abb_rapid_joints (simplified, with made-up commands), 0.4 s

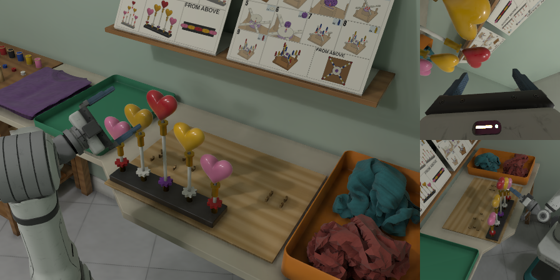R joints -69 -15 146 65 -89 3, 356 212 1122, 95 -4 31, -20 66 72, 102. Torso joints 301. Base. Camera -91 -639 1685, 54 62 -57, 77 -64 2
MoveAbsJ [-69.1,-15.1,146.0,64.8,-88.6,3.5], v10, fine, tool0;
g_MoveTo 101.8;
Set_torso [301.3];
Set_base [0.0,0.0,0.0];

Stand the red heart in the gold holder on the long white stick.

Stop;
